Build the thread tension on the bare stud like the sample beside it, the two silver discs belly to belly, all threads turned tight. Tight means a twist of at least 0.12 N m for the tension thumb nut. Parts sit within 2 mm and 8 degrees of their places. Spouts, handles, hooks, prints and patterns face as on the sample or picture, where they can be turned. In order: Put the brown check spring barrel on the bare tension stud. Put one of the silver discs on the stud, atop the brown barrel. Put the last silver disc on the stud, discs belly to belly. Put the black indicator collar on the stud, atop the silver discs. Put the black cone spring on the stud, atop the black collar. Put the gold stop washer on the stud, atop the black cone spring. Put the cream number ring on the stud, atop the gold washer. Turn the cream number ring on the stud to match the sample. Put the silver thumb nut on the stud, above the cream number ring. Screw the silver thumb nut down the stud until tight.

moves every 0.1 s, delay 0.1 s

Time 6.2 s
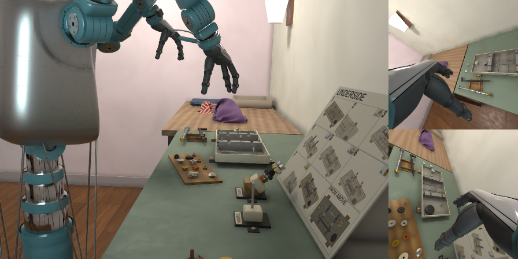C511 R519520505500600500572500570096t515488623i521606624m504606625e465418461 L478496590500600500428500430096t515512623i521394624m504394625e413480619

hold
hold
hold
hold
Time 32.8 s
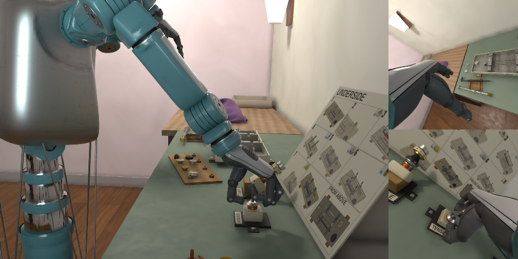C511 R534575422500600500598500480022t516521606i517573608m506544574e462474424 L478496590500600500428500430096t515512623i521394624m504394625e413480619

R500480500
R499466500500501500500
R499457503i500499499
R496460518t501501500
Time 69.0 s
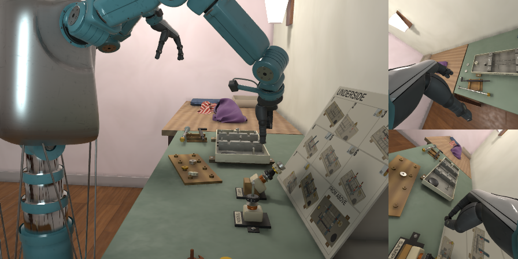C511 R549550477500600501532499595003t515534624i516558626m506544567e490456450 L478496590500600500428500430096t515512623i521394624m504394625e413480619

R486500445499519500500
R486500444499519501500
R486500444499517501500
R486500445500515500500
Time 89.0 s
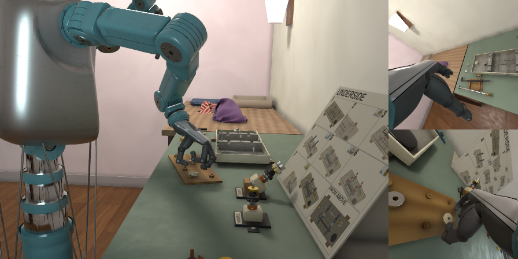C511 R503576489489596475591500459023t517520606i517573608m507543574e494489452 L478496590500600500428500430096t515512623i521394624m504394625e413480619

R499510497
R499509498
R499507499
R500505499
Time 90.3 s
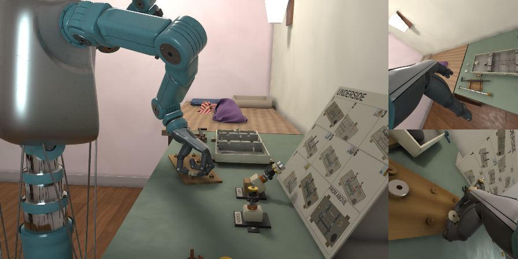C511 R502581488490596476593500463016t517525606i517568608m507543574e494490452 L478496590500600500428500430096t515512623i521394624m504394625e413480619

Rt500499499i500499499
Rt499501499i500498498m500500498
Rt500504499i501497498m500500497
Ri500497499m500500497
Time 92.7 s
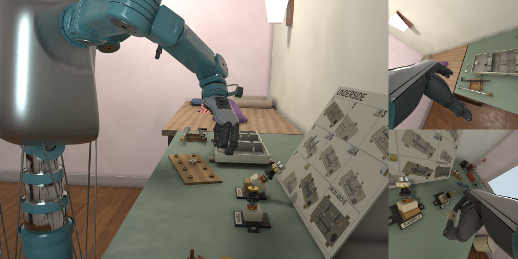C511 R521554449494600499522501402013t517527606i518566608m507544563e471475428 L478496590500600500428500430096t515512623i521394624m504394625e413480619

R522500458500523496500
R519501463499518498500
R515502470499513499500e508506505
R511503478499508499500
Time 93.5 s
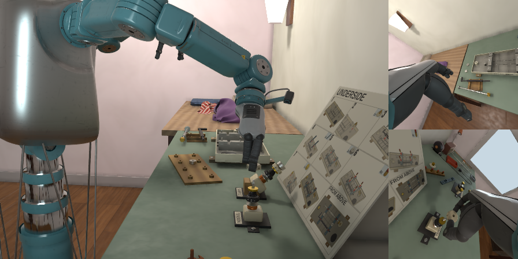C511 R533555423500600500479500402013t517527606i518566608m507544563e475477431 L478496590500600500428500430096t515512623i521394624m504394625e413480619

hold
hold
hold
R499504500
R499509500
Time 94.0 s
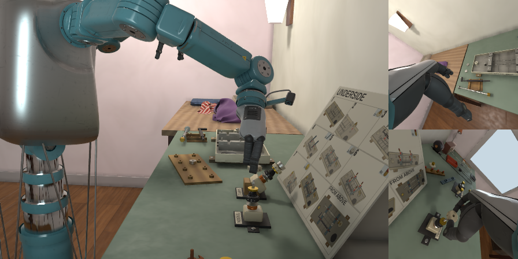C511 R533556423500600500478500402013t517527606i518566608m507544563e475477431 L478496590500600500428500430096t515512623i521394624m504394625e413480619

R500511500
R500510500
R500507500
R500505500
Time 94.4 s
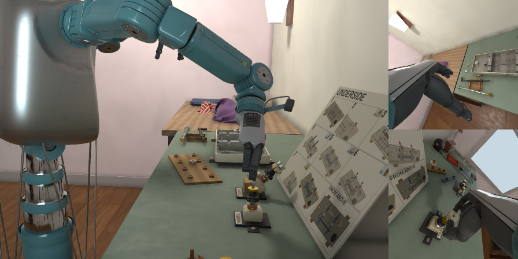C511 R533560423500600500478500402013t517527606i518566608m507544563e476477432 L478496590500600500428500430096t515512623i521394624m504394625e413480619

R500504500
R500504500
R500506500
R500507500
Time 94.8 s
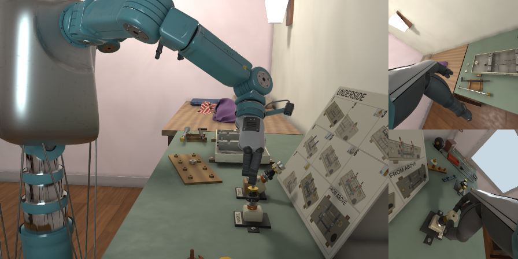C511 R533562423500600500478500402013t517527606i518566608m507544563e477478433 L478496590500600500428500430096t515512623i521394624m504394625e413480619

R500508500
R500508500
R500506500
R500503500t500503499i501495498
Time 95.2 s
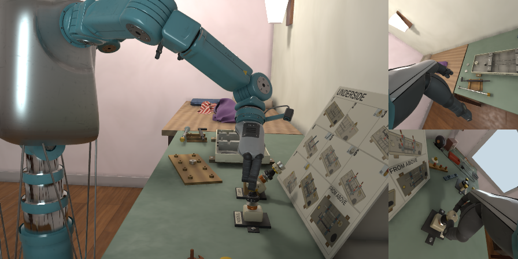C511 R533565423500600500478500402013t517527606i518566608m507544563e479478434 L478496590500600500428500430096t515512623i521394624m504394625e413480619

Rt500501500i500498500
Rt500499500i500501500
Rt500498500
Rt500498500i500502500
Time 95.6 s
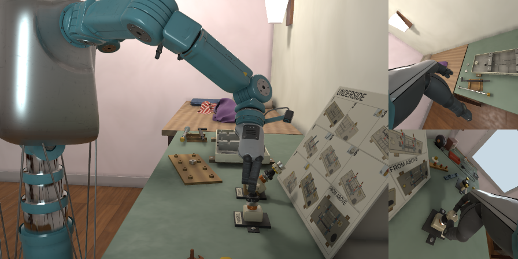C511 R533566423500600500478500402014t517526607i518567608m507544563e479478434 L478496590500600500428500430096t515512623i521394624m504394625e413480619

Rt500497500i500502500
Rt499494500i499506499m500500502
Ri499506499m500499506
Rt499497500m500498507
Rm500499507
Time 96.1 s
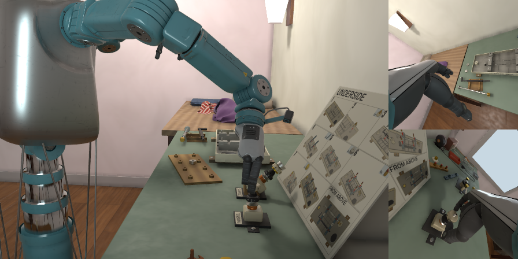C511 R533566423500600500478500402023t517520607i517572608m507544565e479478434 L478496590500600500428500430096t515512623i521394624m504394625e413480619

Rm500500505
hold
Rm499501502
hold
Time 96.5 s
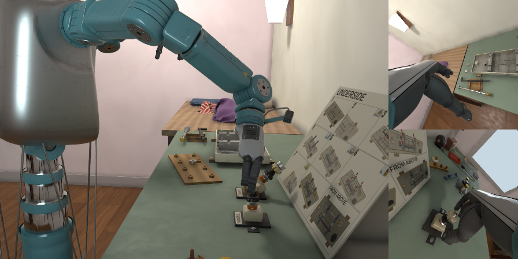C511 R533566423500600500478500402024t516520606i517574608m506543574e479478434 L478496590500600500428500430096t515512623i521394624m504394625e413480619

hold
R500500500500493500500
R500500500500486500500
R500500499500481500500
R500500499500477500500
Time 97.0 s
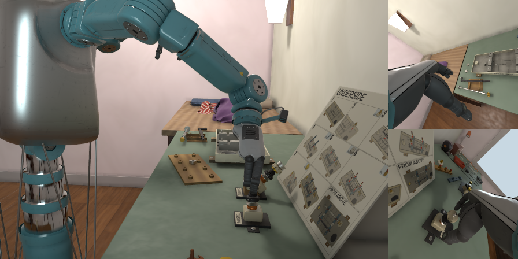C511 R533566423500600500491500400024t516520606i517574608m506544574e477478433 L478496590500600500428500430096t515512623i521394624m504394625e413480619

R500500499500473500500e481494487
R500500500500470499500
R500500499500469499500
R500500499500468500500
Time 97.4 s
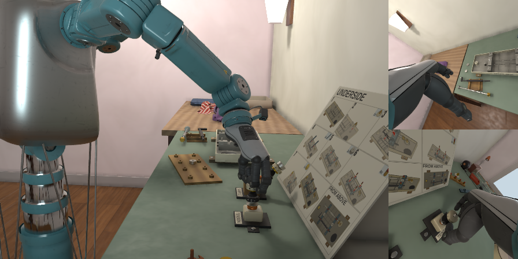C511 R533566423500600500532500405024t516520606i517574608m506544574e470475428 L478496590500600500428500430096t515512623i521394624m504394625e413480619

R501500499500468500500e481493490
R501500500500470500500
R500500500501472500500
R500500499501474500500
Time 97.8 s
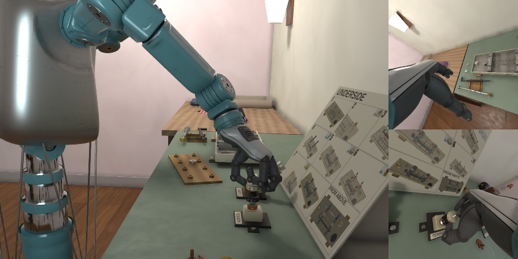C511 R534566423500600500570500429024t516520606i517574608m506544574e463472424 L478496590500600500428500430096t515512623i521394624m504394625e413480619

R501500499500479500500
R501500500500484500500
R500500500500491500500
hold
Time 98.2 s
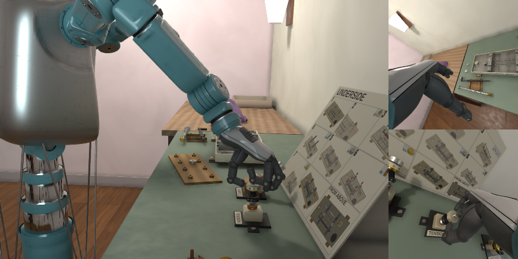C511 R534566422500600500588500452024t516520606i517574608m506544574e460469423 L478496590500600500428500430096t515512623i521394624m504394625e413480619

hold
Rt500502500i500497500
Rt501504500i500495500
hold
Rt501504500i501495500
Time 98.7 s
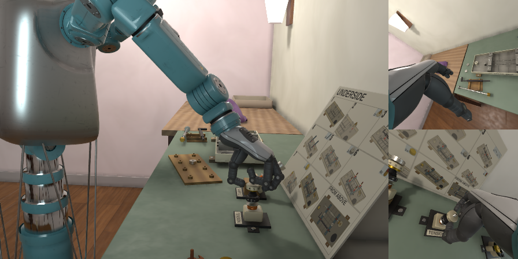C511 R534566422500600500588500453020t517522607i517571608m506544574e459469423 L478496590500600500428500430096t515512623i521394624m504394625e413480619

Ri500495500
Rt500502500i500495500
Rt500502500i501495500
Rt499499499i500499499
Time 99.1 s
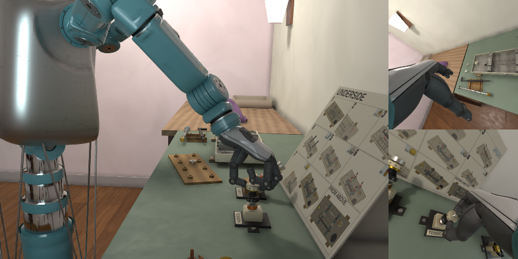C511 R534566422500600500588500453015t517525607i517566608m506544574e459469423 L478496590500600500428500430096t515512623i521394624m504394625e413480619

Rt500501499i500498499m500500499
R500500500t500504498i500496498m501500497
hold
Rt501505499i501495498m500500497
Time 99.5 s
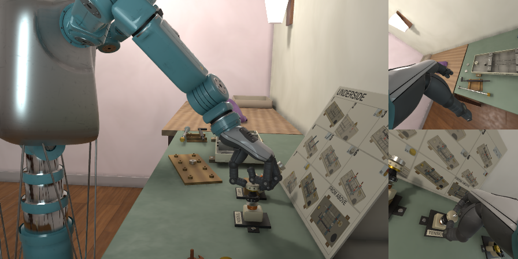C511 R534566422500600500588500453013t517526606i517565607m506544572e459469423 L478496590500600500428500430096t515512623i521394624m504394625e413480619

Ri501494498m500500497
Rm500500497
Rm500500497
hold
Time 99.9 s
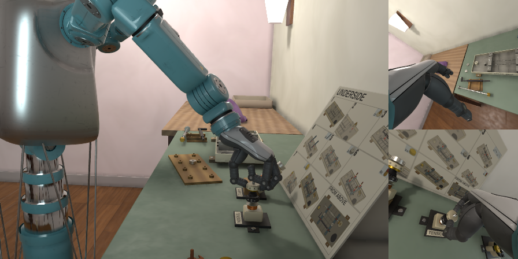C511 R534566422500600500588500453013t518527607i517565608m506544568e459469423 L478496590500600500428500430096t515512623i521394624m504394625e413480619

Rm500500497
hold
Rm500500497
hold
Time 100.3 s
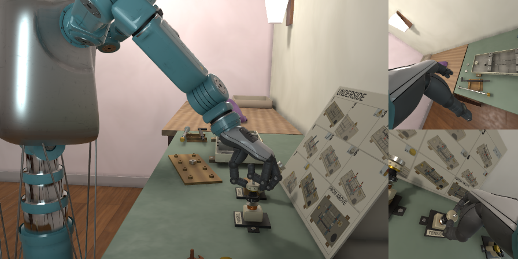C511 R534566422500600500588500453013t518527607i517565608m506544565e459469423 L478496590500600500428500430096t515512623i521394624m504394625e413480619

hold
R500499500m500501499
R500499500500505500500
R500499500500512500500
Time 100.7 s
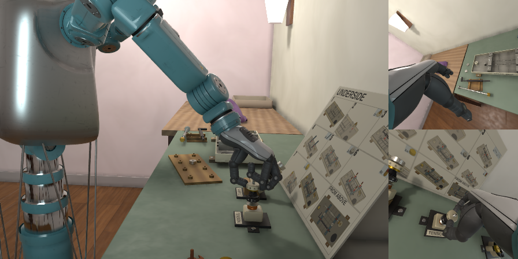C511 R534566422500600500588500452013t518527607i517565608m506544563e459469423 L478496590500600500428500430096t515512623i521394624m504394625e413480619

R500500501500518500500
R500500500500522500500
R500500500500526500500
R499500501500530500500
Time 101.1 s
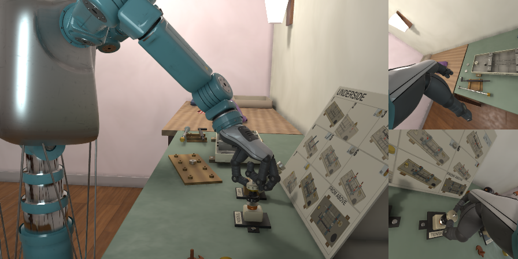C511 R533566422500600500571500430013t518527607i517565608m506545563e461470424 L478496590500600500428500430096t515512623i521394624m504394625e413480619

R500500501500531500500e515511507
R500500501500532500500
R500500501500532500500
R500500501500531500500
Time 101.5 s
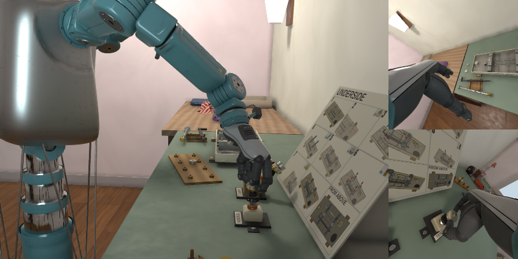C511 R533566423500600501532500405013t518527607i517565608m506545563e468474427 L478496590500600500428500430096t515512623i521394624m504394625e413480619

R500500501499528500500
R500500501499526501500
R500501500500522501500
R500501500500518500500
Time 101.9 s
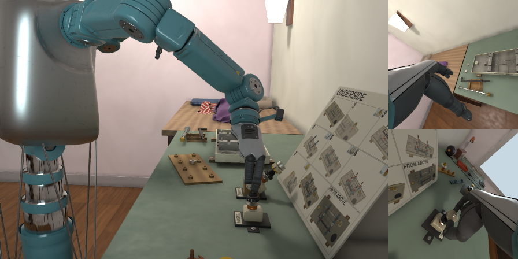C511 R533566423500600500491500400013t518527607i517565608m506545563e476477432 L478496590500600500428500430096t515512623i521394624m504394625e413480619

R500501500500511500500
R500501500t499503498i501495498
Rt500501499i501498499
Rt500499500i500501500
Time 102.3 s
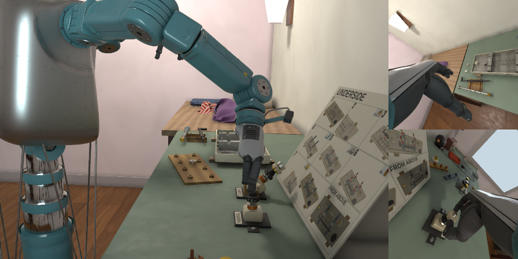C511 R533566423500600500478500402013t518527607i518566608m506545563e479478434 L478496590500600500428500430096t515512623i521394624m504394625e413480619

hold
Rt500498500i500501500
Rt500497500i500502500
Rt499495500i499505500m500500501
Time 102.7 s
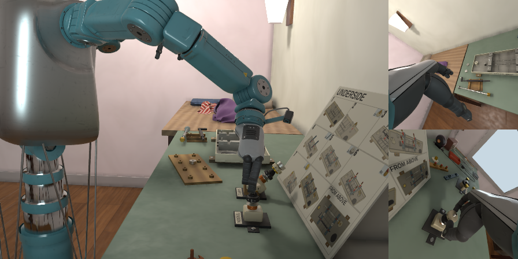C511 R533566423500600500478500402016t518525607i518567608m506545563e479478434 L478496590500600500428500430096t515512623i521394624m504394625e413480619

Rt499494500i499507500m500499505
Rt499497500m500500506
Ri500502500m500500506
Rm500500506
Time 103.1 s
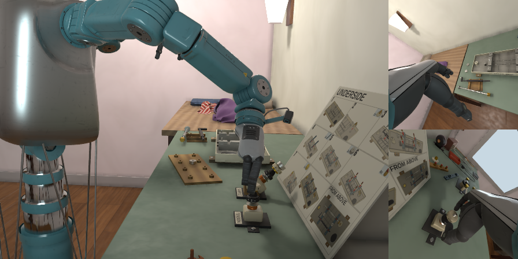C511 R533566423500600500478500402025t517520607i517574608m506544568e479478434 L478496590500600500428500430096t515512623i521394624m504394625e413480619

Rm500499505
hold
hold
R500491500m500500501
